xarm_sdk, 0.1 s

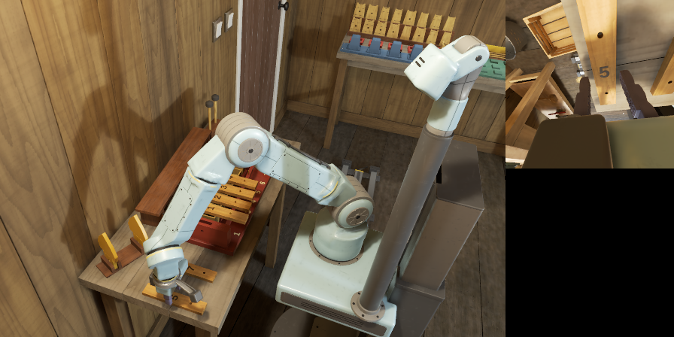R 436 352 37, 0 1 -100, 4 -100 -1, 40. Base. Camera 59 870 979, 24 -75 -62, -94 -35 5
arm.set_servo_cartesian([436.4, 352.2, 36.7, -179.6, -0.1, 2.0])
arm.set_gripper_position(472)
base.move(0.0, 0.0, 0.0)

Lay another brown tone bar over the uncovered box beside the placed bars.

arm.set_servo_cartesian([436.8, 351.6, 33.8, -179.6, -0.1, 2.1])
base.move(0.0, -0.1, 0.0)
